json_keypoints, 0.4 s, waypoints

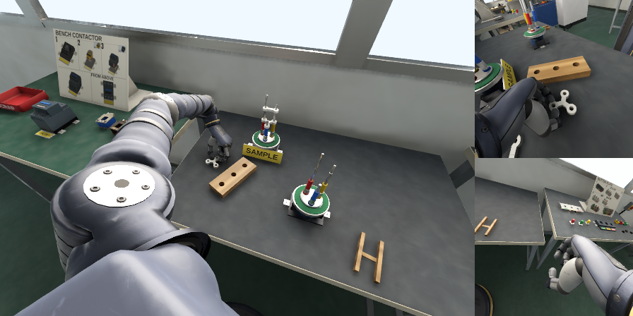R 360 -399 241, 0 26 -97, 100 0 0, 11, tips 17 28 106, 18 66 108, 6 43 74, -10 40 66, -21 39 59. L 397 533 5, -40 -14 -91, -32 95 0, 6, tips 18 -31 107, 18 -60 109, 6 -44 67, -10 -40 59, -21 -40 53. Base. Head 50 47. Camera 103 61 606, 44 52 -73, 76 -65 0
{"right": {"points": [360.5, -429.8, 357.3, 344.8, -399.1, 241.3, 375.9, -399.0, 241.3], "thumb": [16.7, 28.5, 105.8], "index": [17.6, 65.7, 107.6], "middle": [6.3, 43.4, 74.2], "ring": [-9.8, 39.7, 65.7], "little": [-21.3, 39.0, 59.2]}, "left": {"points": [445.1, 549.3, 114.1, 393.2, 545.3, 5.2, 401.5, 520.7, 5.3], "thumb": [17.7, -31.3, 106.5], "index": [17.9, -60.4, 108.6], "middle": [6.4, -44.0, 66.9], "ring": [-9.6, -40.2, 59.2], "little": [-21.1, -39.7, 53.5]}, "base": [0.0, 0.0, 0.000], "head": [0.865, 0.818]}

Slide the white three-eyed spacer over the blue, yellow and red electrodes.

{"right": {"points": [360.0, -430.4, 357.3, 344.1, -399.6, 241.3, 375.7, -399.5, 241.3], "thumb": [16.9, 28.6, 105.8], "index": [17.5, 66.0, 107.5], "middle": [6.3, 43.4, 74.3], "ring": [-9.8, 39.8, 65.1], "little": [-21.1, 38.9, 59.2]}, "left": {"points": [444.9, 548.7, 151.0, 393.9, 541.8, 42.1, 400.3, 522.8, 42.2], "thumb": [17.7, -34.3, 104.5], "index": [18.9, -53.4, 104.6], "middle": [6.5, -45.0, 63.0], "ring": [-10.6, -41.9, 56.7], "little": [-21.4, -41.4, 51.2]}, "base": [0.0, -0.1, 0.000], "head": [0.859, 0.818]}
